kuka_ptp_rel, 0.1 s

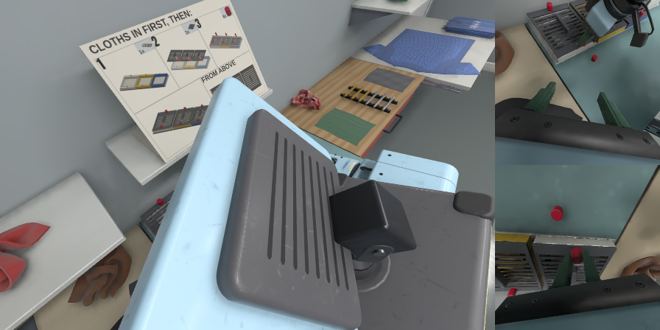R joints 103 5 -89 83 62 -81 -113, 547 57 85, 33 7 -94, -22 98 0, 21. L joints 93 77 -76 136 77 -48 9, 425 213 154, 40 -53 -75, -79 -61 1, 79. Torso joints 434. Base. Camera 130 160 821, 44 -48 -76, -80 -59 -9

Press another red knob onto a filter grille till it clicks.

R: PTP_REL {A1 0.01, A2 -0.06, A3 0.02, A4 -0.27, A5 0.04, A6 0.08, A7 -0.19}
R: GRIP(10.8)
